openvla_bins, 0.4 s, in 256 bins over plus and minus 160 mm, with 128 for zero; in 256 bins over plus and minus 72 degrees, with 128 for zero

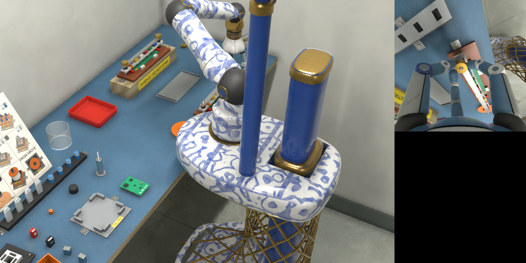R 143 -256 2169, 0 77 64, 8 64 -77, 22, tips 0 -19 145, 16 14 145, -14 -8 138. Base. Camera 1275, 0 -77 -64

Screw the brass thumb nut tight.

128 128 128 128 128 128 66 128 125 129 130 126 129 124 140 133 128 128 128
